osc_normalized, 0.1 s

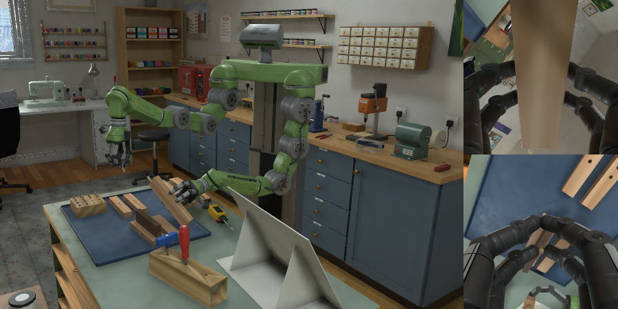R 683 -253 255, 8 0 -100, -98 -19 -7, 0, tips 18 -7 146, 18 6 146, -18 11 146, -18 -10 146. L 670 14 165, 100 2 -4, 1 63 77, 42, tips 18 30 145, 18 -29 145, -18 -29 145, -18 30 145. Base. Camera 1688 1002 747, -78 -56 -28, -58 81 2

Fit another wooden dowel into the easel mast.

[0.000, 0.152, 0.023, 0.090, 0.034, -0.035, 0.99, 0.000, 0.000, 0.000, 0.000, 0.000, 0.000, 0.000, 0.000, 0.000, 0.000, 0.000, 0.000, 0.000, 0.000, 0.000, 0.000, 0.000, 0.000, 0.56, 0.000, 0.000, 0.000, 0.000, 0.000, 0.000, 0.000, 0.000, 0.000, 0.000, 0.000, 0.000, 0.000, 0.000, 0.000]
